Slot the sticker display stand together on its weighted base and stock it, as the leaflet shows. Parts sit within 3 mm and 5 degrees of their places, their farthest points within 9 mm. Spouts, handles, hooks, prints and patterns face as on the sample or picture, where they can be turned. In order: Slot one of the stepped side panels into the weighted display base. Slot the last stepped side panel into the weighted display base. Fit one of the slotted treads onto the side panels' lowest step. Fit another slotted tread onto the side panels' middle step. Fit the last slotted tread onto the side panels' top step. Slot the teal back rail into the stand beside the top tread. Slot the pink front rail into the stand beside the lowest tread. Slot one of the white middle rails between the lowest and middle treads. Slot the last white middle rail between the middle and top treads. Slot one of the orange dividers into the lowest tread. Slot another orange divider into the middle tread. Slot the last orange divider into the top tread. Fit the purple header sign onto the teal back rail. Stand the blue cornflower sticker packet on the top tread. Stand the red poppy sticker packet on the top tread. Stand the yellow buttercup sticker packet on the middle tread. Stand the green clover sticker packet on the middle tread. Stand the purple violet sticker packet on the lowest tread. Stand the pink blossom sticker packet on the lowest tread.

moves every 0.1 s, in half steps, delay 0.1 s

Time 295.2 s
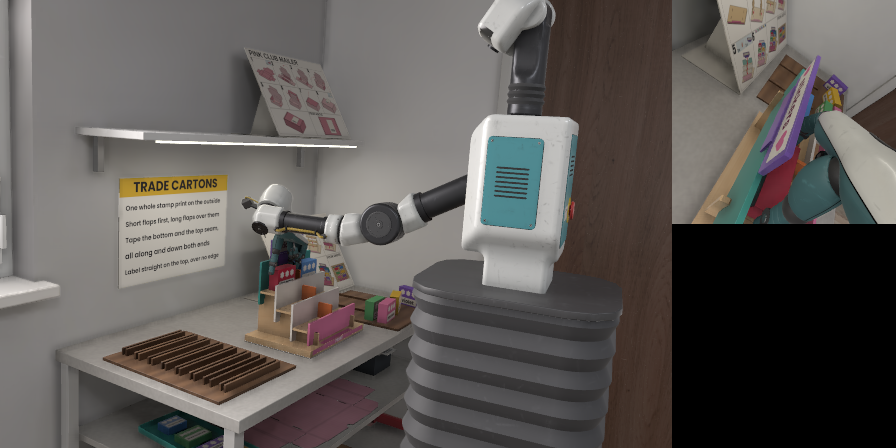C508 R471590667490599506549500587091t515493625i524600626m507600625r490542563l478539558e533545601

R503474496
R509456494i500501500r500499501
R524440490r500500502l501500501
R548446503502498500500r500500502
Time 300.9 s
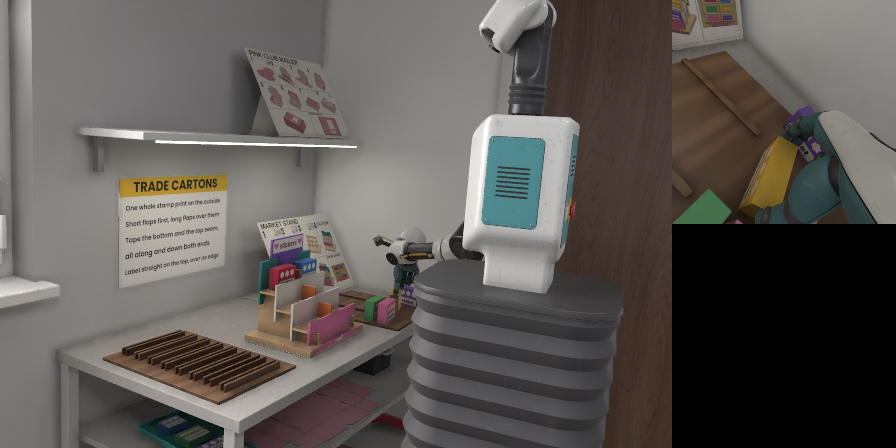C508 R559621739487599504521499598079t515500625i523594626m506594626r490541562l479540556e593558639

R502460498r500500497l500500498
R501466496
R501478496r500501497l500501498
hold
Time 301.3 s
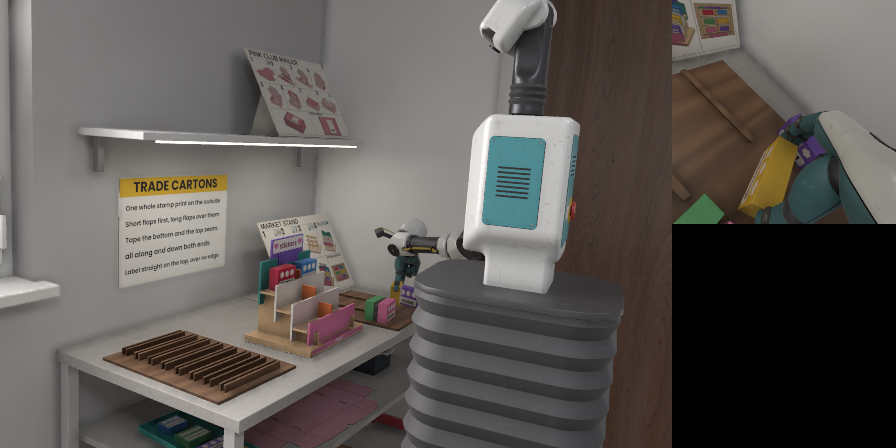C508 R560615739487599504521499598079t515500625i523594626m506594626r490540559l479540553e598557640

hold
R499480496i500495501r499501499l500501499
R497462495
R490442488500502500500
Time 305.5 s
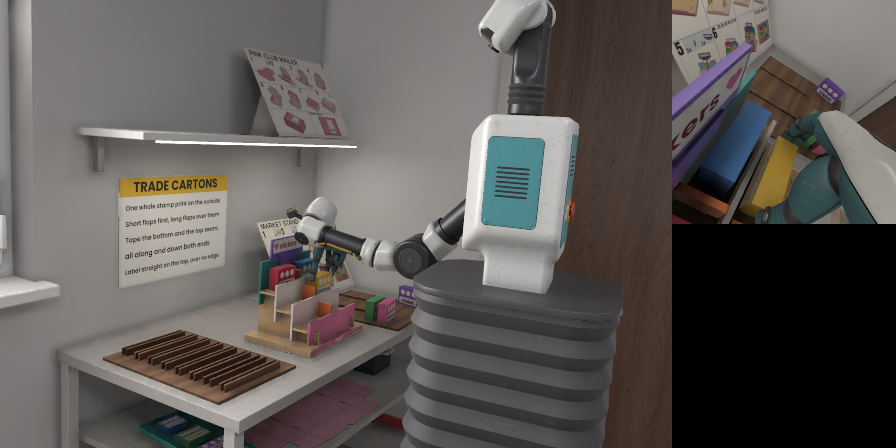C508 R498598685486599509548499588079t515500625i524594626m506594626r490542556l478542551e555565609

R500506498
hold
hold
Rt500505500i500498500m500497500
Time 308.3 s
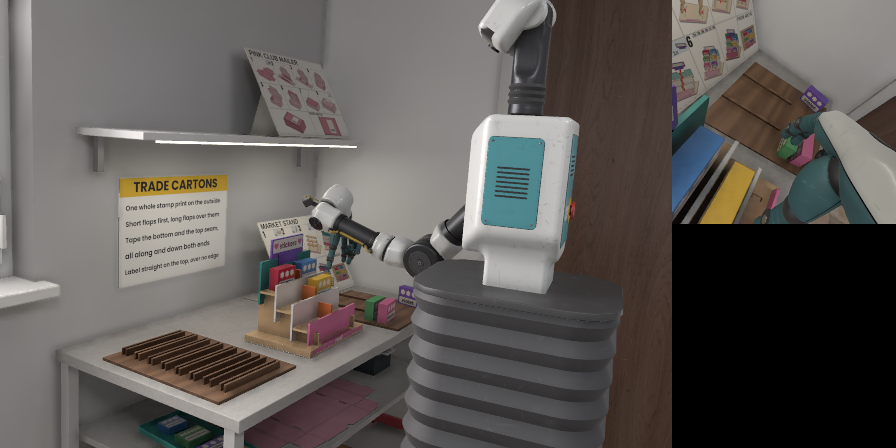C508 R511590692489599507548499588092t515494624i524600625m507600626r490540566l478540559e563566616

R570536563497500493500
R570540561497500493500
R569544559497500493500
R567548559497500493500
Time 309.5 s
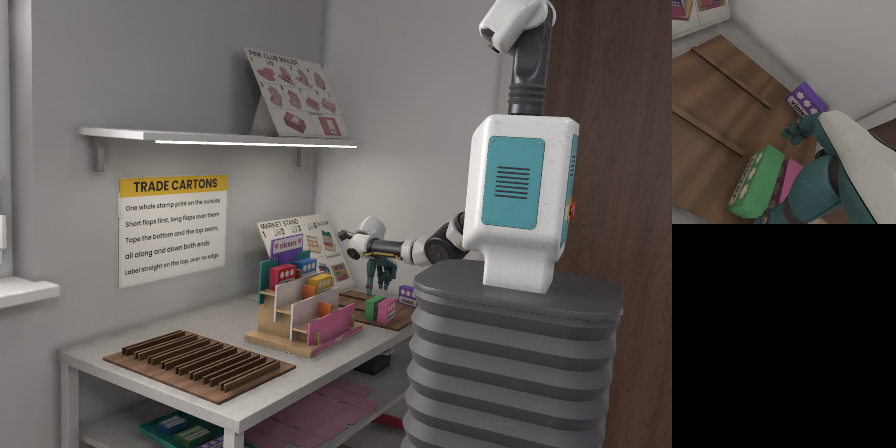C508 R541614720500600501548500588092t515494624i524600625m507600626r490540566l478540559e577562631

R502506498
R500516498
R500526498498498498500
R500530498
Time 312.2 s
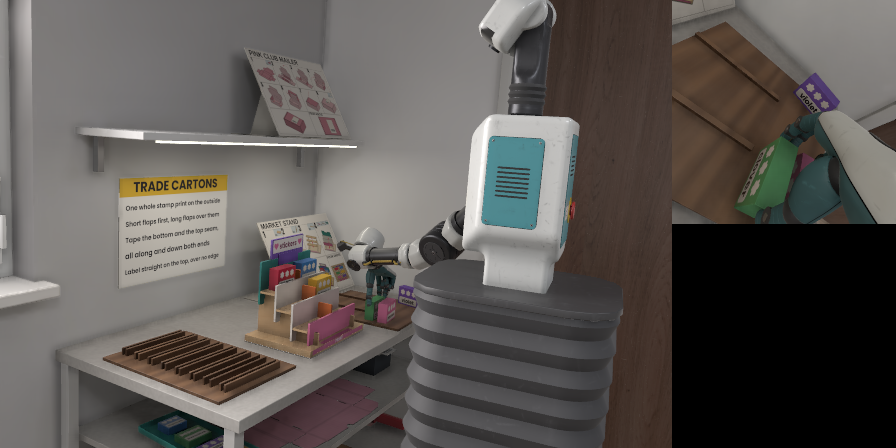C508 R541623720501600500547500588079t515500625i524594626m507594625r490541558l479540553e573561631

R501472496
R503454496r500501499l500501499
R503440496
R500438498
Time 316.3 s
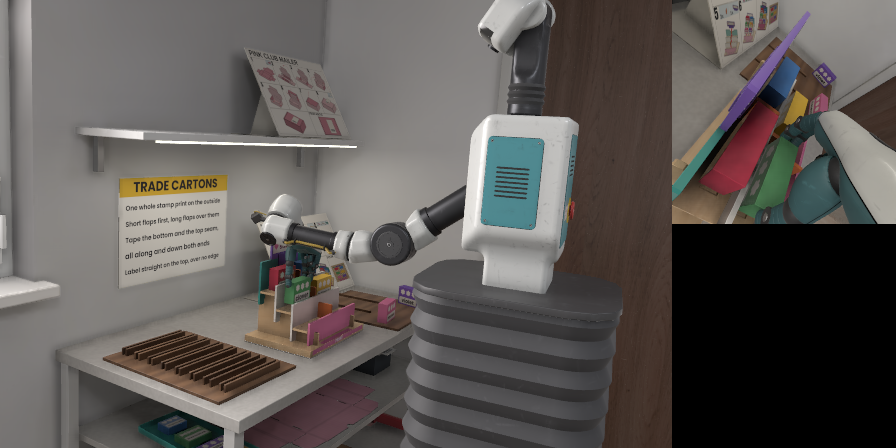C508 R483596660500600500549500587079t515500625i524594626m507594625r489543556l478542551e539556596

R501506496
R500504498
hold
hold
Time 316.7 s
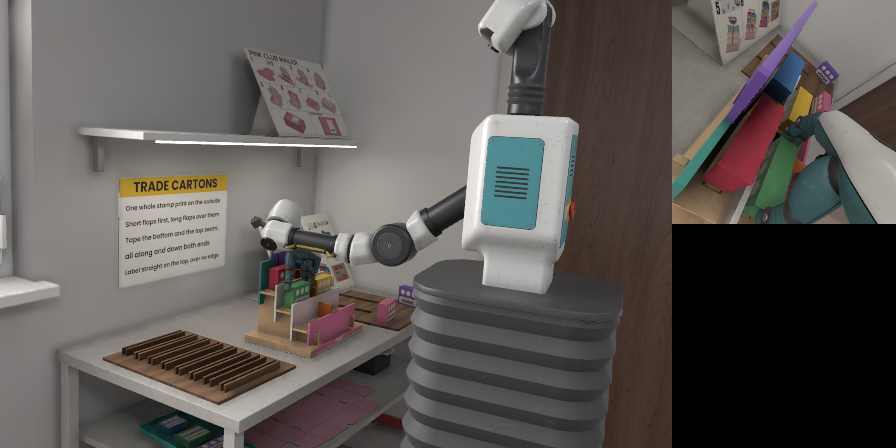C508 R483599660500600500549500587079t515500625i524594626m507594625r489543556l478542551e540556596

hold
Rt501506500i499497500m500497500
Rt500501500i500500501m500499500
Rt500498500i500502500m500502500
Rt500496500i500504500m500504500
Ri500504500m500505500
Rt500498500i500503500m500504500r500499501l500499501
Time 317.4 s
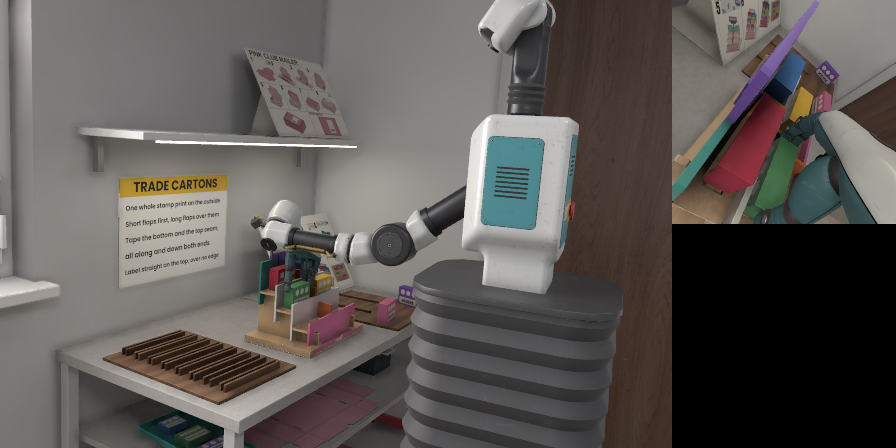C508 R483599660500600500549500587086t515496624i524598626m507597625r489543556l478542551e540556596

Rt500498500i500501500r501497503l500500503
Rr500498506l500499503
Ri500501500r500499505l501497504
Rr500500503l501498504
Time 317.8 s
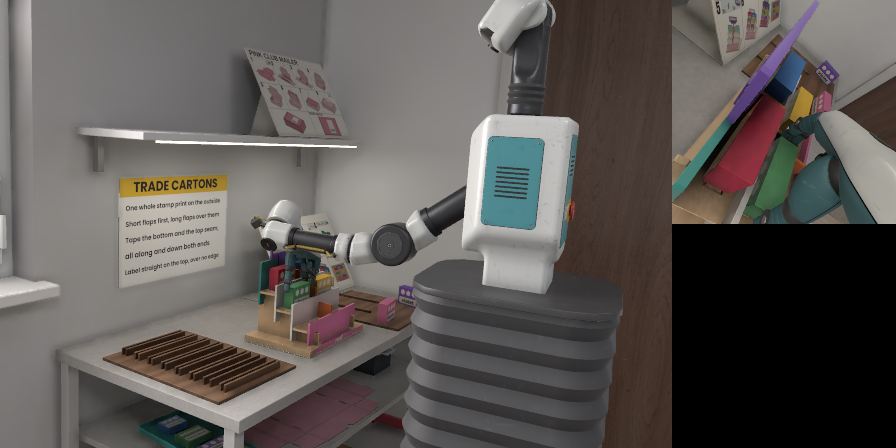C508 R483599660500600500549500587091t515494624i524599626m507600625r490540559l478541554e540556596

Rr500500502l501499503
Rr500500502
Rr500500502l501500502
Rr500500502
Rr500500502
R503488496
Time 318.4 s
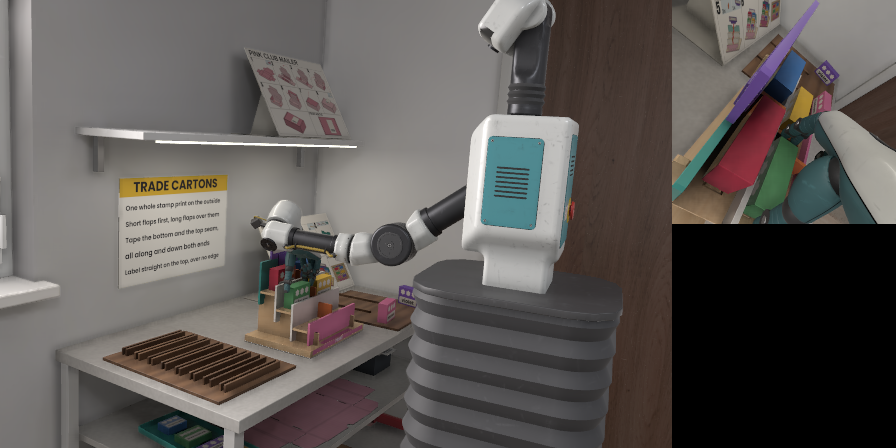C508 R483599660500600500549500587092t515493624i524600626m507600625r490540564l479539559e540556596

R503474496
R509456494
R524440488500498500500
R544446504500490498500
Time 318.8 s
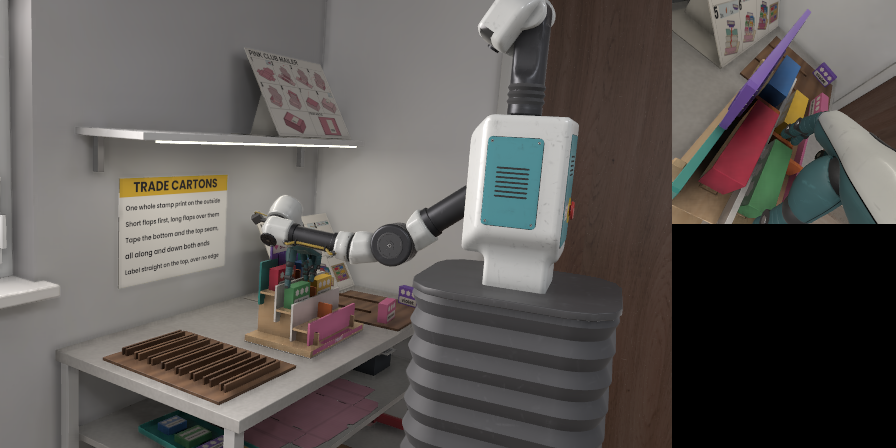C508 R483595659500600501549500587092t515493624i524600626m507600625r490540566l479539559e540557596

R562468538499476496500
R573488568499466496500
R575496579499462496500
R573498578499462496500
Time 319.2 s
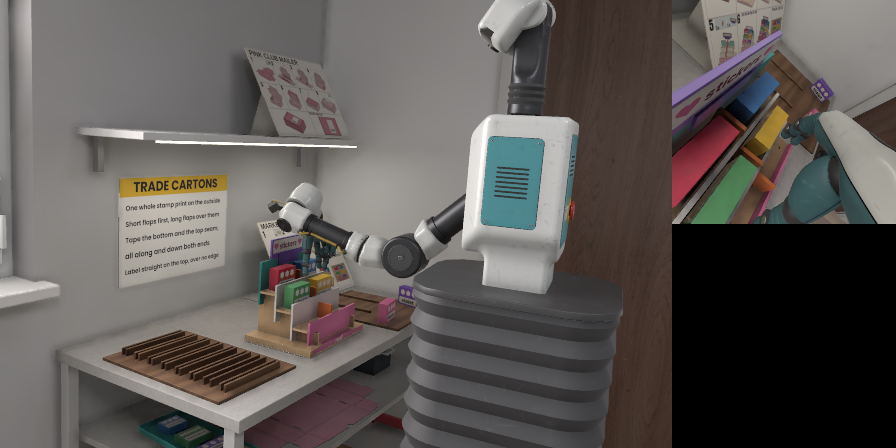C508 R495588666502600500536500593092t515493624i524600626m507600625r490540566l479539559e549564600

R572502576499462494500
R572508576501462494500
R572512576501462496500
R572518576501462496500
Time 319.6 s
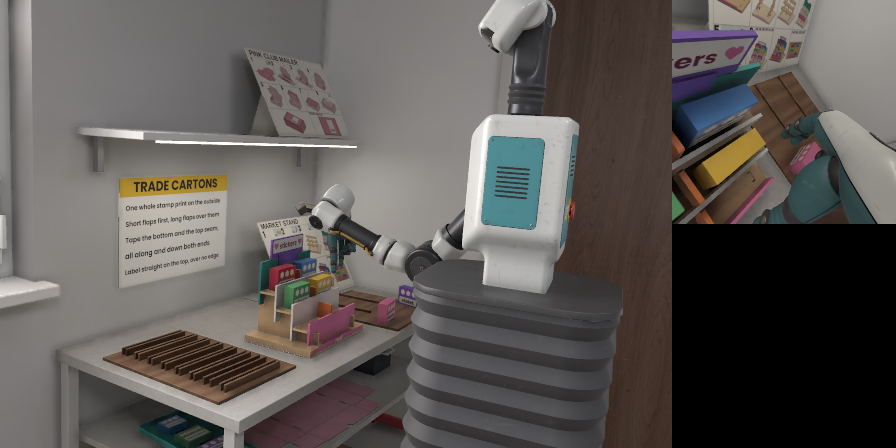C508 R510590683506600500508500600092t515493624i524600626m507600625r490540566l479539559e565570612

R572524576503464496500
R572530574503464496500
R574532574503462496500
R572534574503462496500
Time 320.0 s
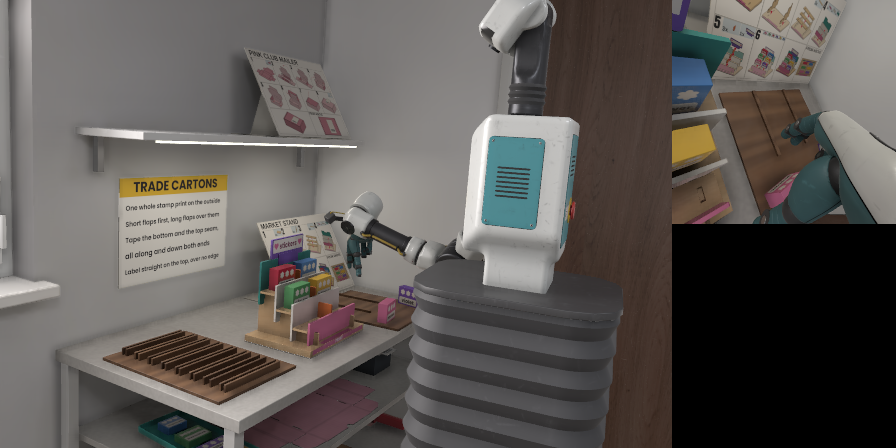C508 R524595700508600503481499598092t515493624i524600626m507600625r490540566l479539559e585570625

R570534574501464496500
R570534574501464496500
R572532574503464496500
R570532572503464496500
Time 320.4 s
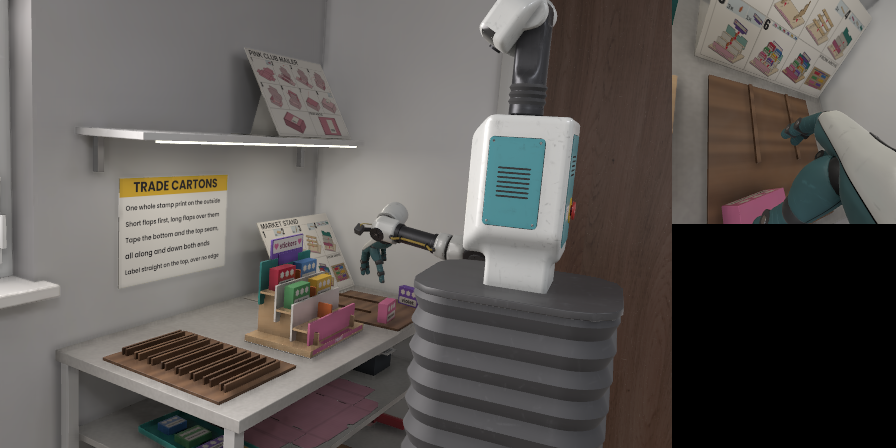C508 R539603716511599506455500589092t515493624i524600626m507600625r490540566l479539559e603563635

R568532571503466496500
R558528559502470498500
R539518542502478498500
R522508522502488498500
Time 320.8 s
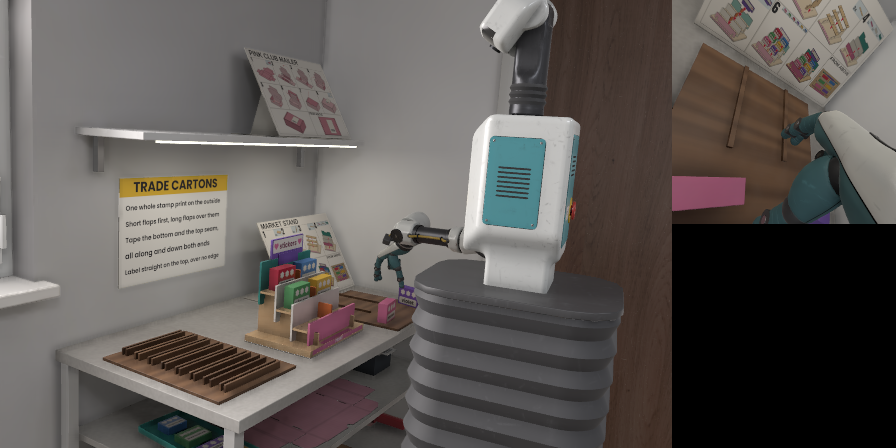C508 R553611732511599509435500576092t515493624i524600626m507600625r490540566l479539559e608555642

hold
hold
R501496496500500500500
hold
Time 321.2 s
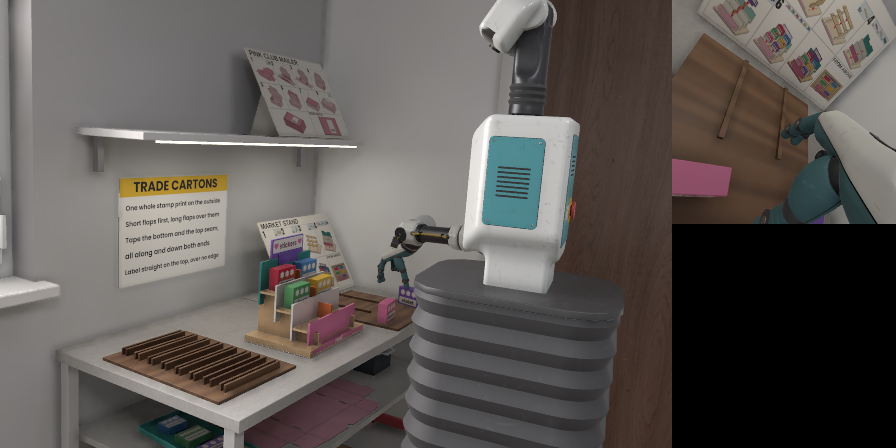C508 R556612735511599511431500572092t515493624i524600626m507600625r490540566l479539559e607554643

R501496496
B500498500
B499492500
B497483500
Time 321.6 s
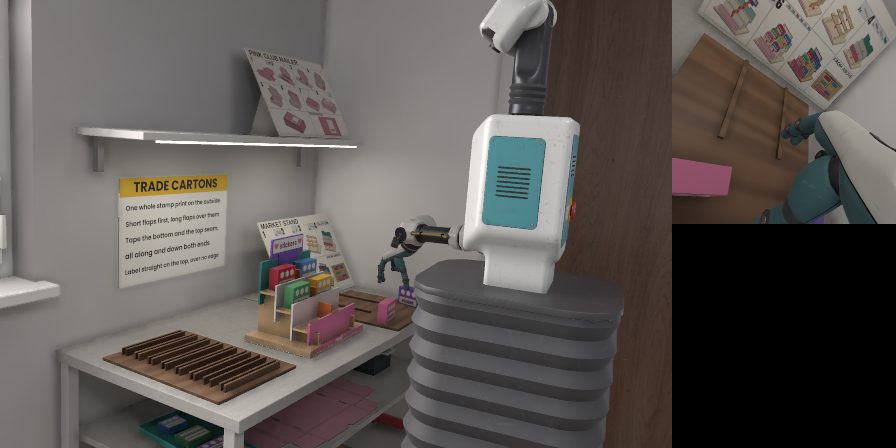C508 R556612735511599511431500572092t515493624i524600626m507600625r490540566l479539559e607554643

B495474500
B495468499
B494463499
B494462499
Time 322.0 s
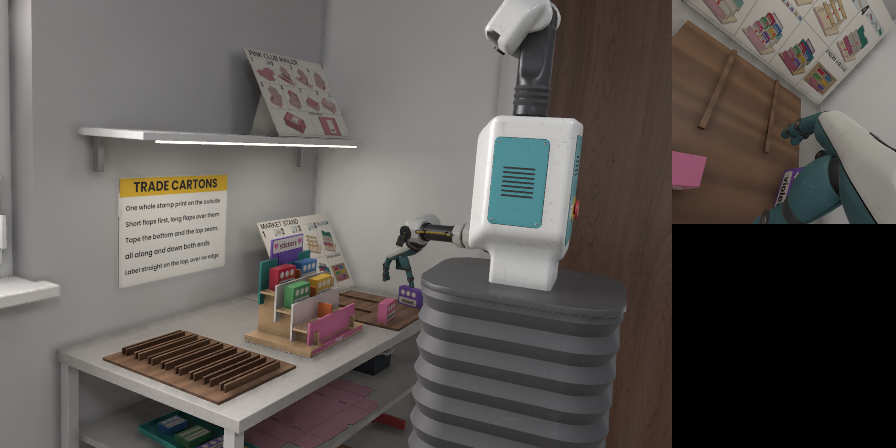C508 R562612743511599511431500572092t515493624i524600626m507600625r490540566l479539559e612554651

B494464500
B495468500
B495474500
B497481499
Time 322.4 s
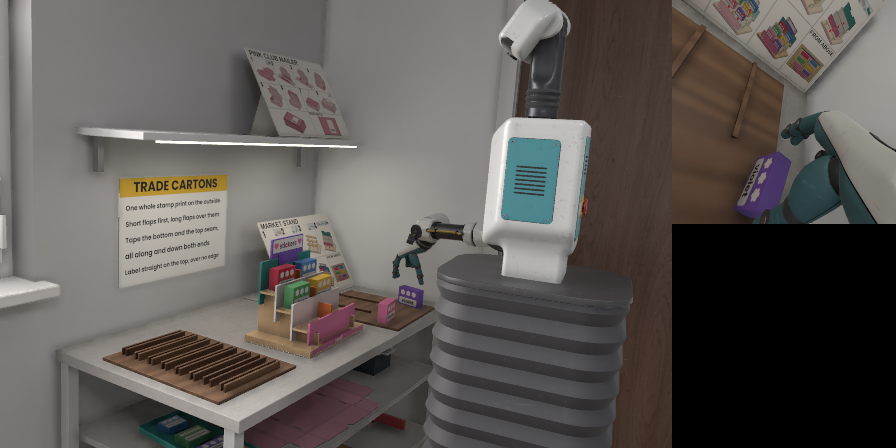C508 R571612757511599510431500572092t515493624i524600626m507600625r490540566l479539559e621554664

B498490499
hold
hold
hold
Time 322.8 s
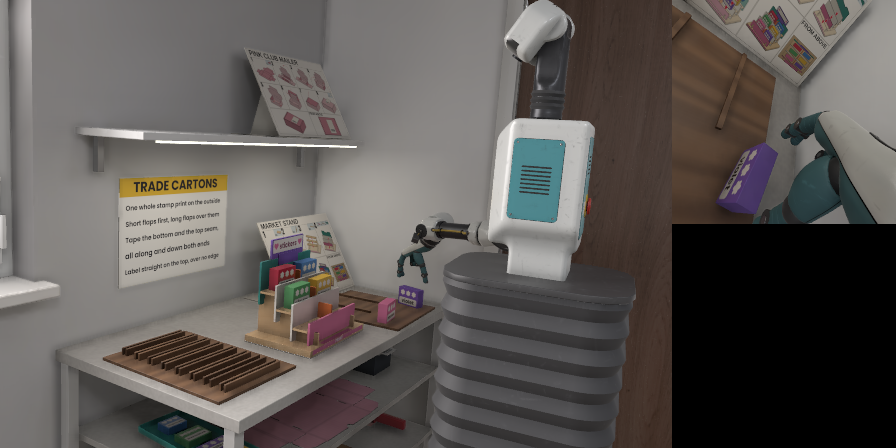C508 R574612761511599511431500572092t515493624i524600626m507600625r490540566l479539559e625554668

hold
hold
hold
hold
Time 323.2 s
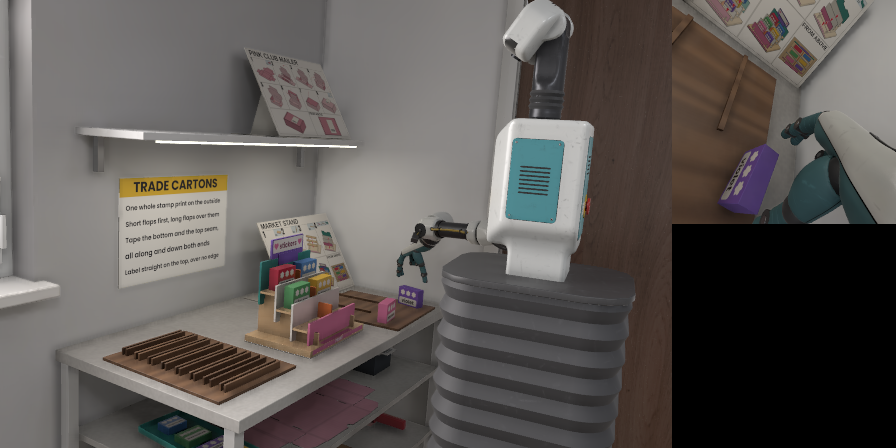C508 R574612760511599511431500572092t515493624i524600626m507600625r490540566l479539559e624554668

hold
R499496496
R499508496
R497522495
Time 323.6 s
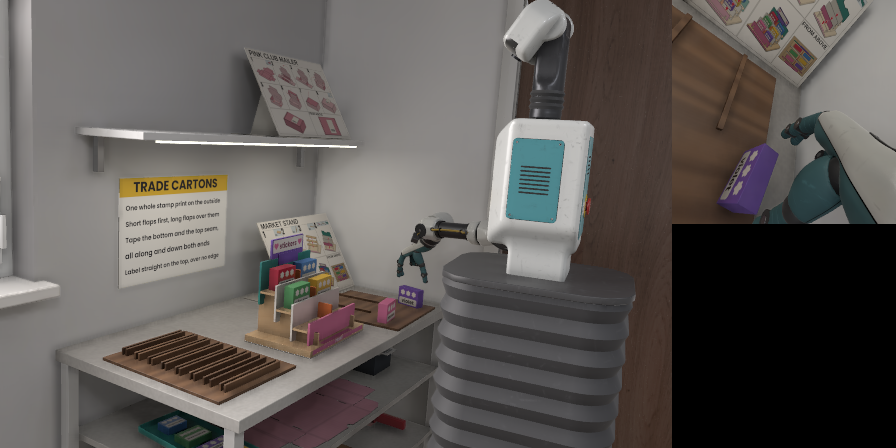C508 R574612761511599511431500572092t515493624i524600626m507600625r490540566l479539559e624554668

R497536495500498500500
R496540497
R498534498
R499518496
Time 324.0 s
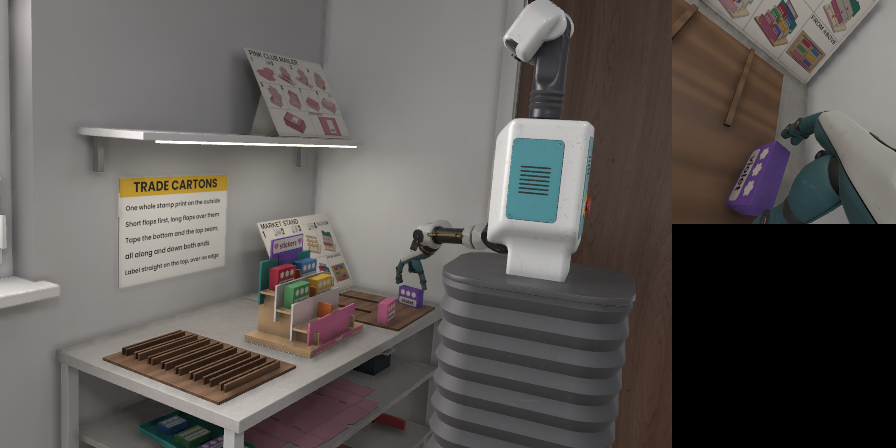C508 R574620761511599510430500572092t515493624i524600626m507600625r490540566l479539559e619556667

R501506496
hold
hold
Rt500506500i500496500m500495500
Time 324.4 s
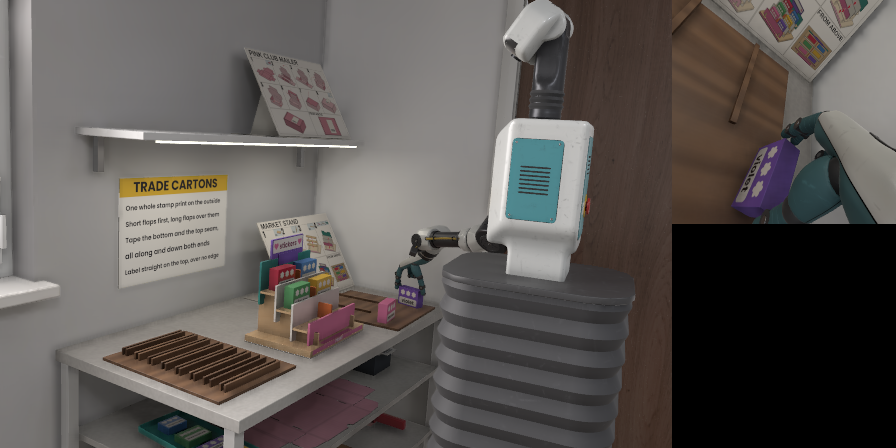C508 R573623761511599511430500572092t515493624i524600626m507600625r490540566l479539559e616556667

hold
Rt500505500m500495500
Rt500505500i500497499m500495500
Rt499500500m499500500
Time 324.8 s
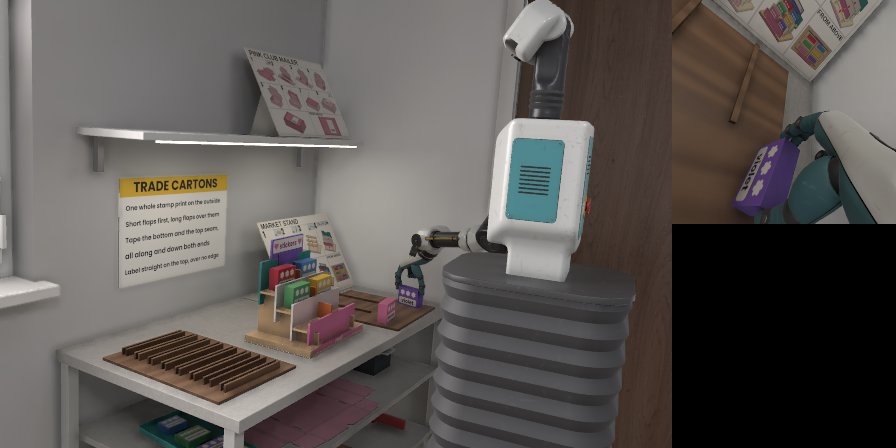C508 R573623761511599511430500572083t516498624i524596626m507596625r490540566l479539559e617556667

Rt499502500i500501500m499500500
Rt500507501i500500501m500498500
Rt501512501i500496501m500495500r500501498l500501498
Rt501513501i500494501m500493500r500500497l501500497
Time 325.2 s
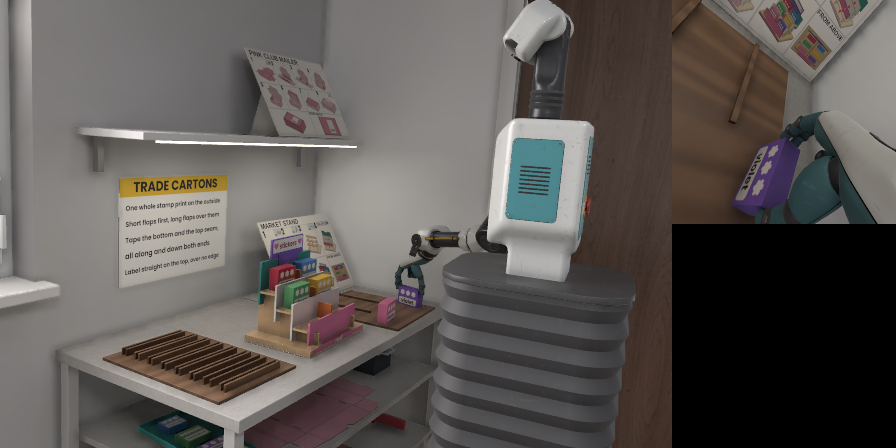C508 R573623761511599511430500572081t515500624i524596626m506596625r490540566l479539559e617556667

Rr500500497l501500497
Rm500492500r500500497l501500497
Rr500500497
Rm500493500r500500497l500500498
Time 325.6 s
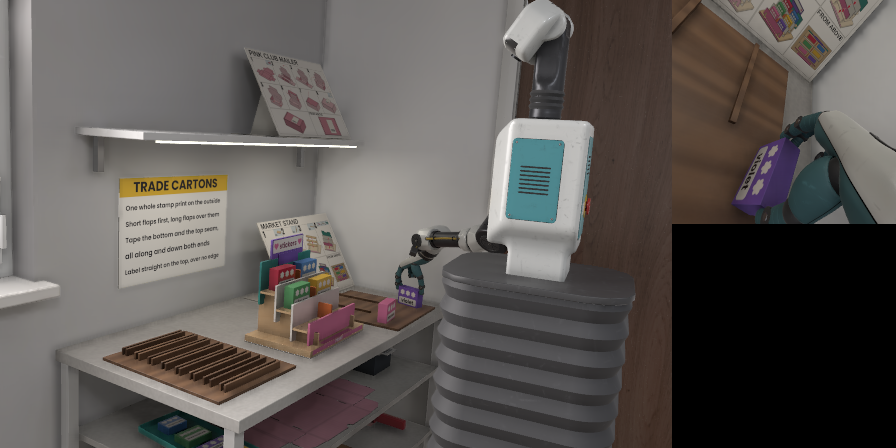C508 R573623761511599511430500572079t516501625i524595626m506595625r490540562l480539556e617556667

hold
Rt500512501r500501497l500500498
hold
R501494496
R501488496r500501498l500501499
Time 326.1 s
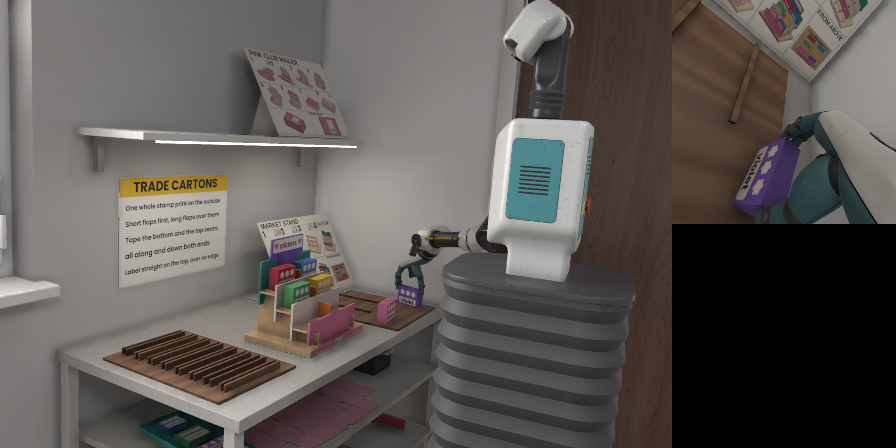C508 R573623761511599511430500572079t516501625i524595626m506595625r490541558l479539553e617556667

R501478496
R501468496
R501462496r499502499l500501499
R499462494
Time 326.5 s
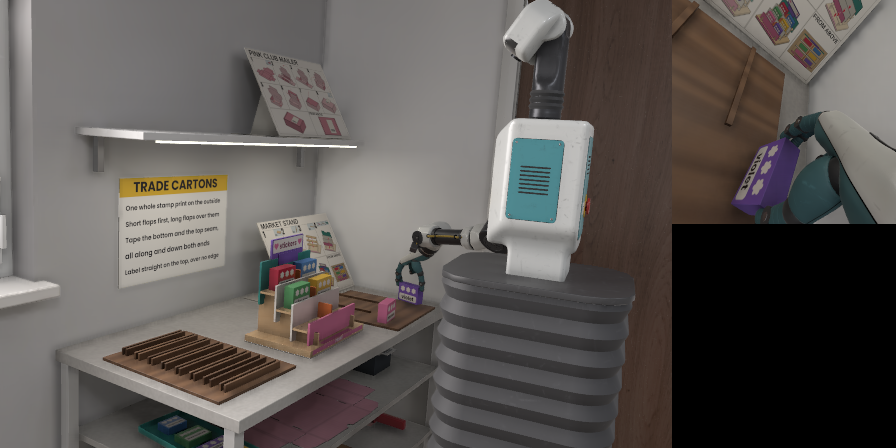C508 R573619761511599511430500572079t516501625i524595626m506595625r490541556l479540552e619556667

R501466494
R499478496
hold
hold
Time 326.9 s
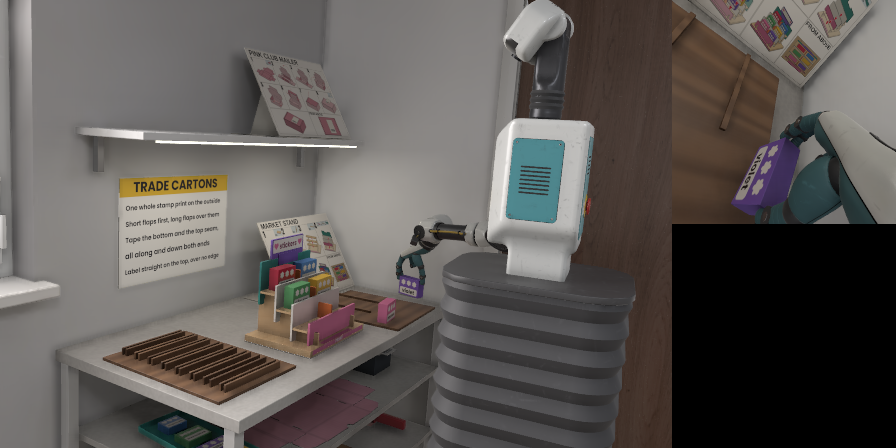C508 R573614761511599511430500572079t516501625i524595626m506595625r490543556l478541551e623554668

R501496496
R501494496
R497482491500496500500
R491470482500490500500
R480464464502480500500
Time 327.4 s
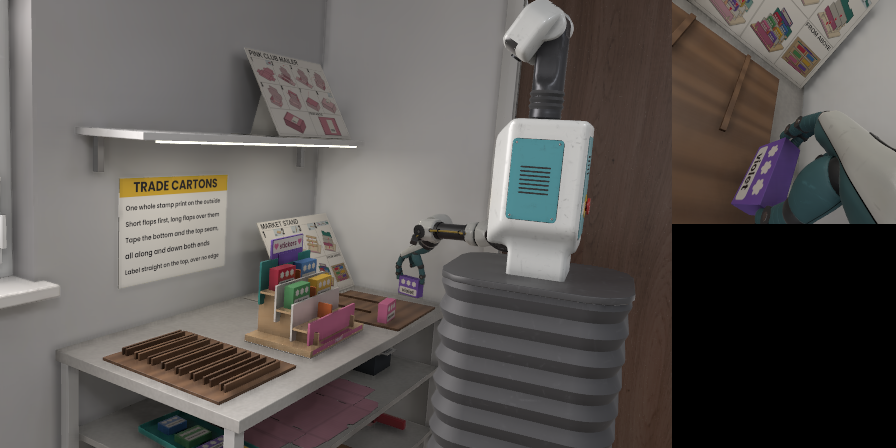C508 R573614761511599511430500572079t516501625i524595626m506595625r490543556l478541551e624554668

R467470445502470500500
R461472436500462500500
R459474436500460500500
R458474438500462500500
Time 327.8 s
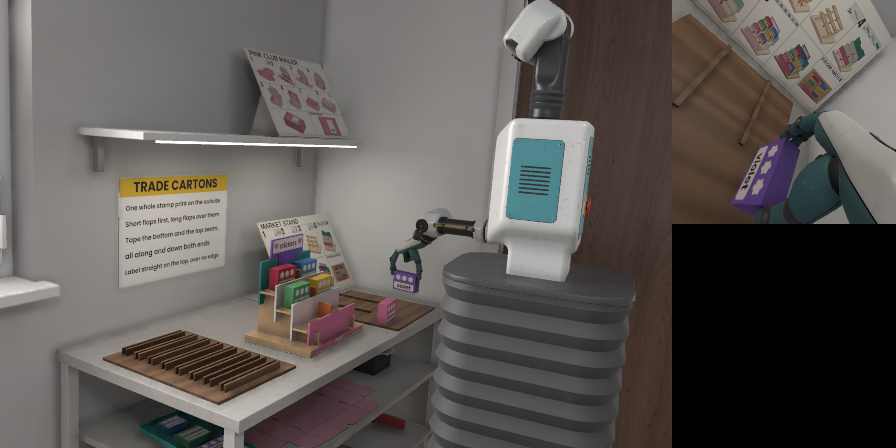C508 R568608753509599513419499559079t516501625i524595626m506595625r490543556l478541551e632553668

R456474437500462500500
R456474437500460500500
R459478436500462500500
R461480436500462500500
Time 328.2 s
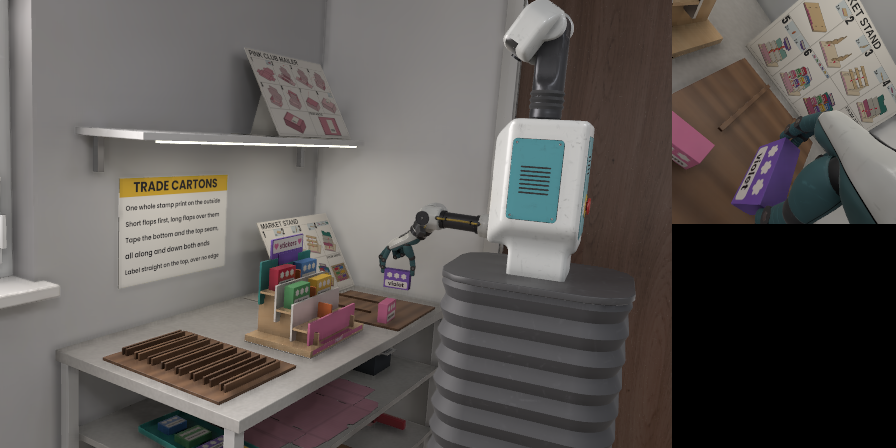C508 R558603738505599516405499531079t516501625i524595626m506595625r490543556l478541551e636551668

R458480438500462500500
R458480440498462500500
R456482437498462500500
R458484438500462500500
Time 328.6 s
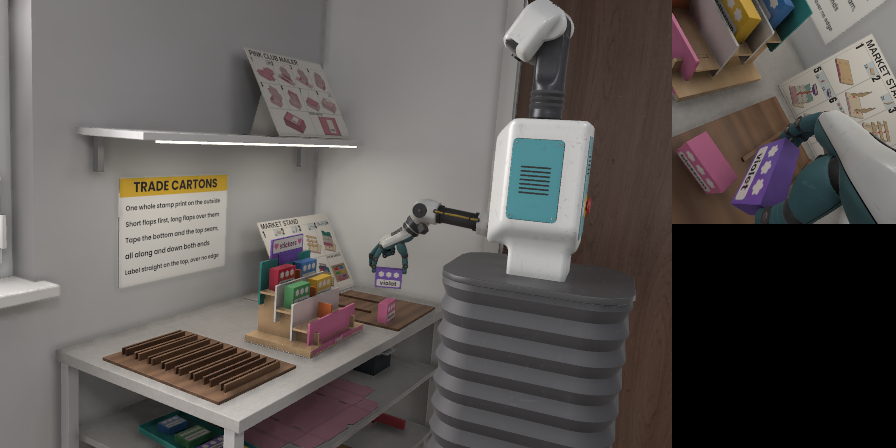C508 R550599726500599517400500504079t516501625i524595626m506595625r490543556l478541551e635552668

R458486438500462500500
R458488438500460500500
R458488438500462500500
R458488438500462502500
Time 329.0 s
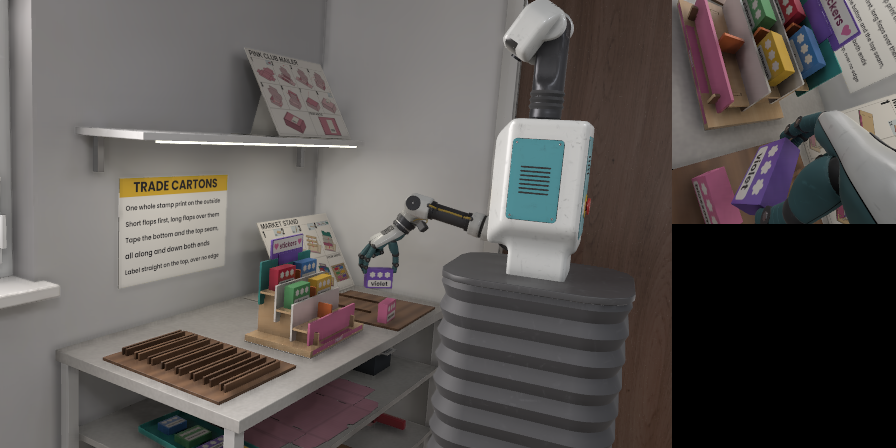C508 R542597715496599517402500479079t516501625i524595626m506595625r490543556l478541551e630556666

R458488438500462500500
R460488440500462500500t499512501i499495501m501493500l500501500
R458488438500462500500
R460488438500462500500
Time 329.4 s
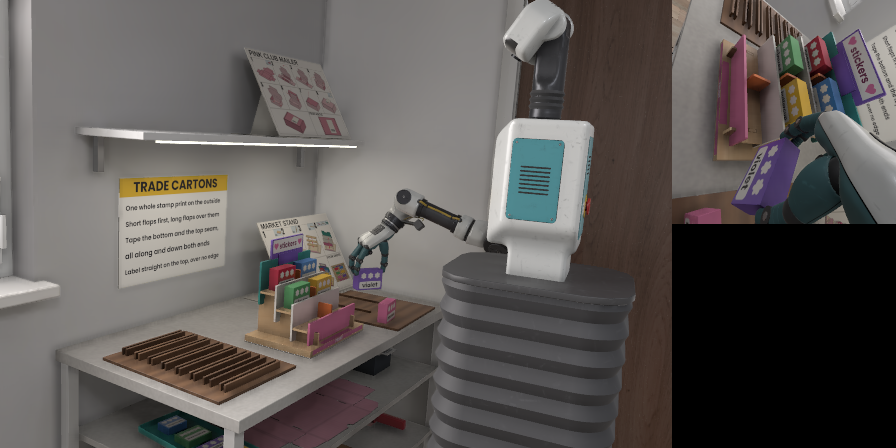C508 R532595700491598515414500450079t516501625i524595626m507595625r490543556l478541551e620561663

R458488438500462500500
R458488440500462500500
R458488438500462500500
R458488438500462500500
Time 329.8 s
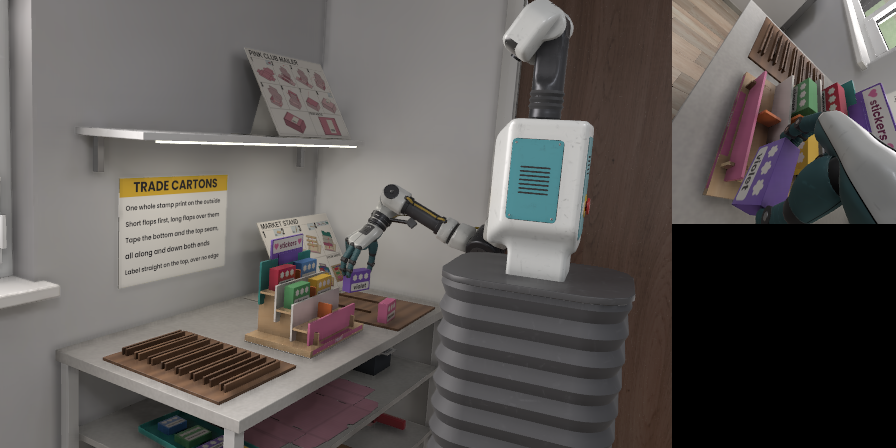C508 R524594689488598513428500430079t515501625i524595626m507595625r490543556l478542551e607565657

R462494442500464500500
R466518461500474500500t501512500i499495500
R472542485500486500500
R478546500
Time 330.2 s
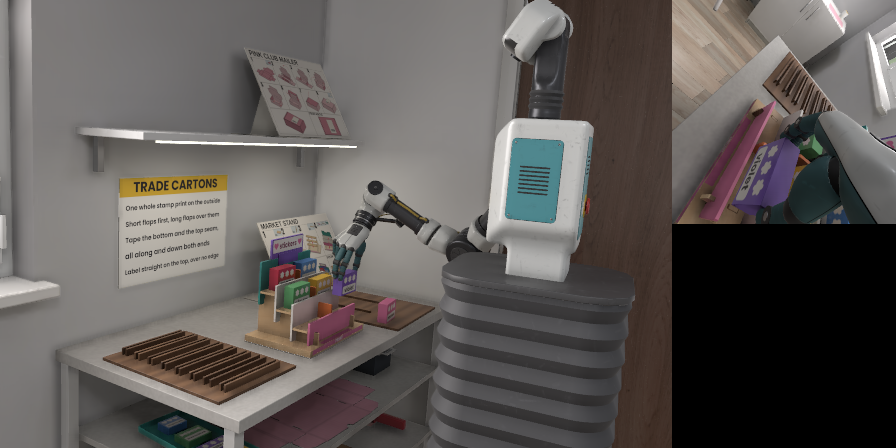C508 R515594677484598509450500413079t515501625i523595626m507595625r490543556l478542551e593567650

R481530507
R489512504502500500500
hold
R501496496
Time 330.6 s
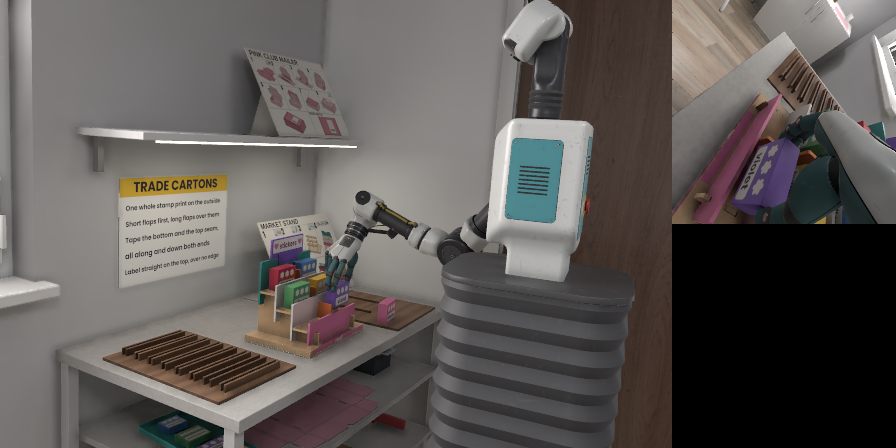C508 R511602678484598509453500412079t515501624i523595625m507595625r490543556l478542551e588566648

hold
hold
R498498489
R497500481502502502500
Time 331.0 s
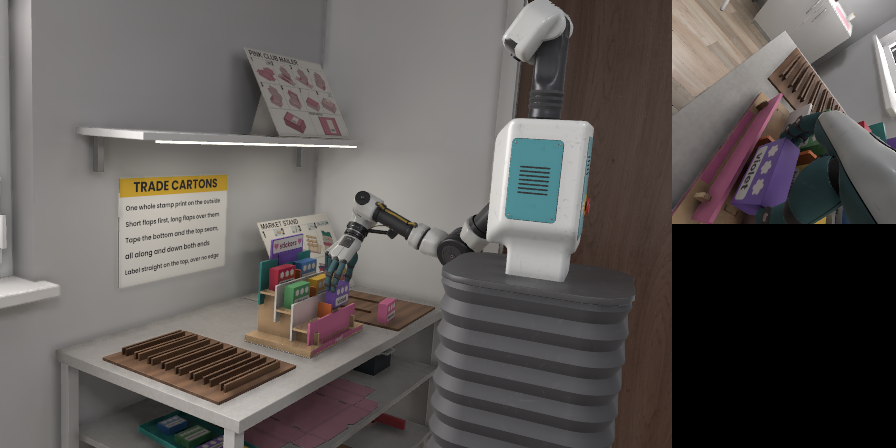C508 R511602678484598509453500412079t515501624i523595625m507595625r490543556l478542551e588566648

R498508479
R499516486502502502500
R499518492
R501516496
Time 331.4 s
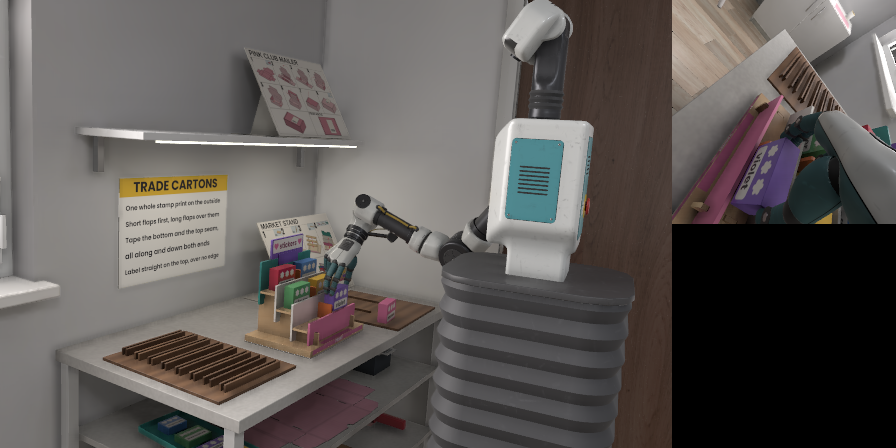C508 R510604675483598510452500412079t515501624i523595625m507595625r490543556l478542551e589568645

R501510496
R501504496
R501500496
hold
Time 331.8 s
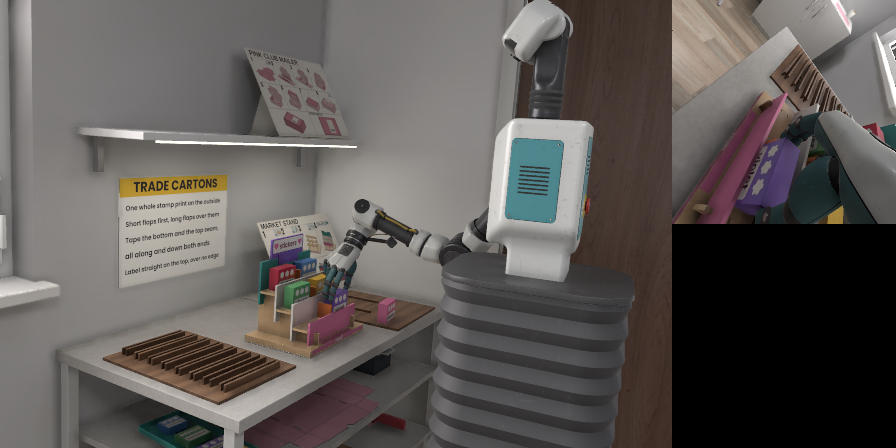C508 R510607674483598510451500413079t515501624i523595625m507595625r490543556l478542551e589569644

hold
hold
R501498506
R499498514498500500500
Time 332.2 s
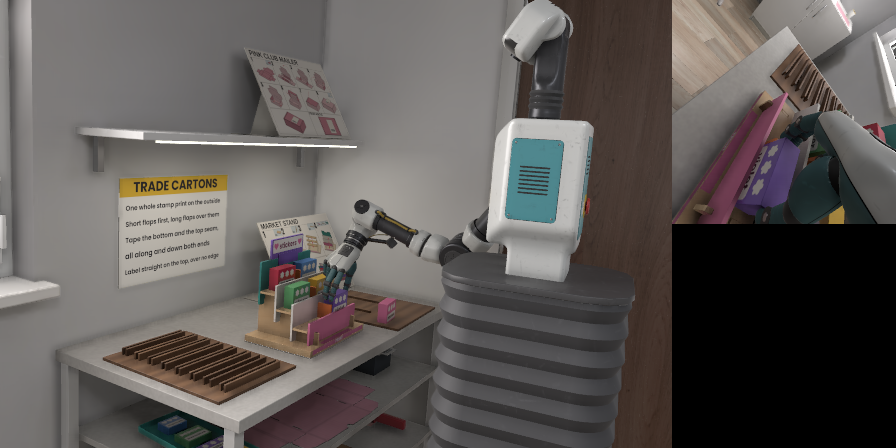C508 R510608674483598510451500413079t515501624i523595625m507595625r490543556l478542551e589569644

R499498518
R499500516
R501502508
R502502502
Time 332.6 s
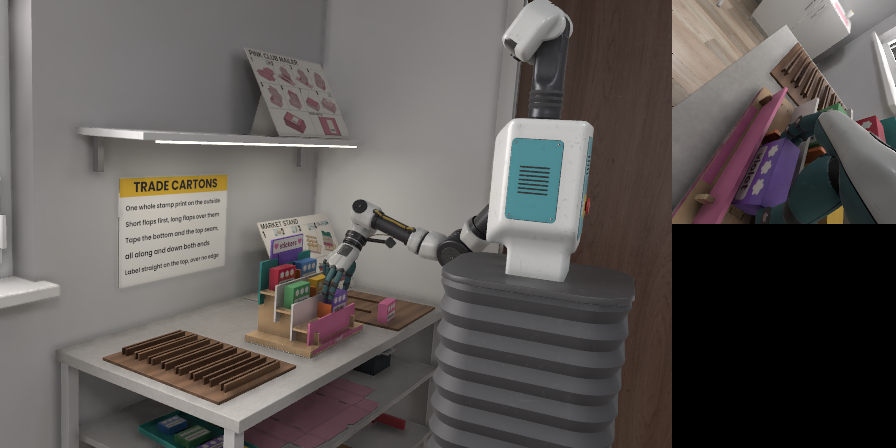C508 R510608678483598509451500413079t515501624i523595625m507595625r490543556l478542551e587567646

R500502498
R501502496
hold
hold
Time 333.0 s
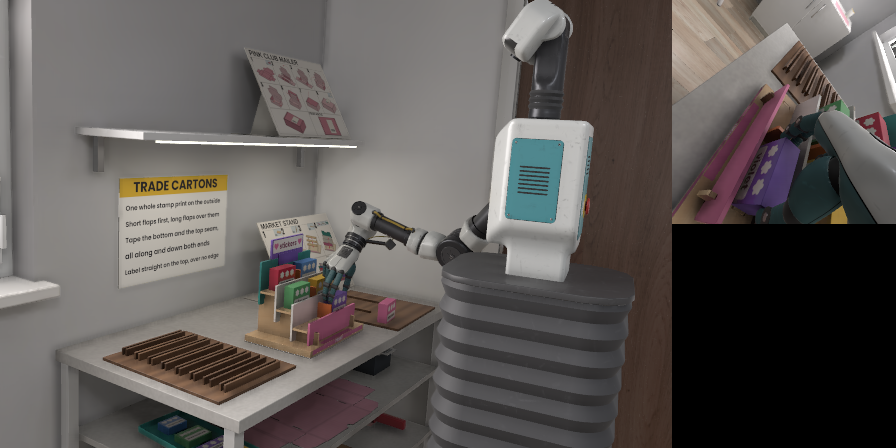C508 R510610678483598509451500413079t515501624i523595625m507595625r490543556l478542551e587567646

hold
hold
R501498496t502512501m499493500
R501500496
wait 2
Rt501506500i500498500m500497500
Rt500501500i501500500m501500500
Rt500498500i500502500m500502500
Rt500496500i500504500m500504500
Rt500494500i500505500m500506500r500499502l500499501
